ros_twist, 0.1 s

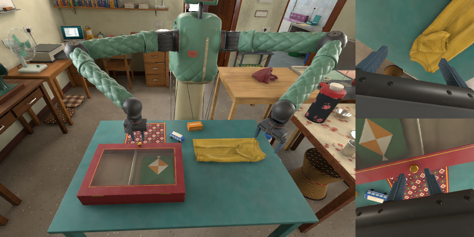R 679 -381 152, 0 1 -100, 0 -100 -1, 40. L 756 286 183, 0 0 -100, -88 -48 0, 110. Base. Camera 1324 -220 813, -77 6 -63, 5 100 3

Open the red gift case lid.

right_twist: {linear: {x: 0.002, y: 0.002, z: -0.058}, angular: {x: 0.00, y: 0.00, z: 0.00}}
right_gripper: {position: 0.038}
left_twist: {linear: {x: 0.000, y: 0.000, z: 0.000}, angular: {x: 0.00, y: 0.00, z: 0.00}}
left_gripper: {position: 0.110}
cmd_vel: {linear: {x: 0.000, y: 0.000}, angular: {z: 0.00}}
